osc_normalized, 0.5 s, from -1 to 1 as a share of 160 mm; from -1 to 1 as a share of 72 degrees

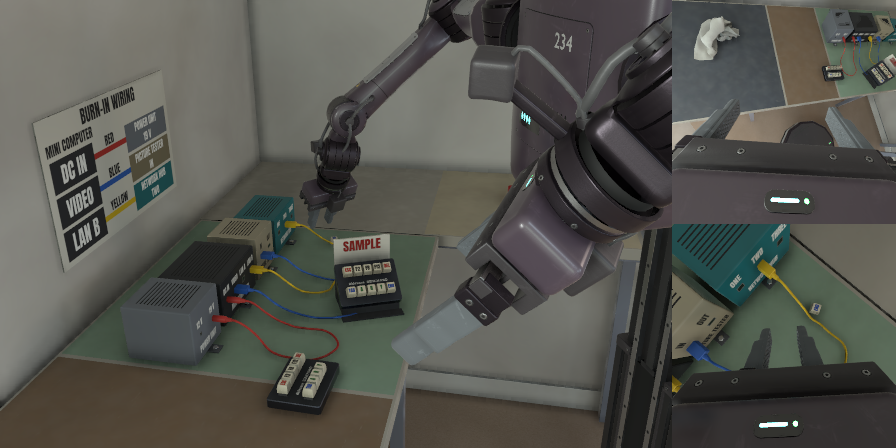R 314 -647 95, 15 -48 -86, -94 -35 3, 32. L 362 327 450, 44 -52 -73, -63 -76 16, 110. Base. Camera 506 729 687, -15 -90 -40, -98 18 -3

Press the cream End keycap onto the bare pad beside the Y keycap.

[-0.220, -0.404, -0.260, -0.074, -0.037, -0.276, 0.43, 0.002, -0.003, 0.000, 0.000, 0.000, 0.000, -1.00, 0.000, 0.000, 0.000]
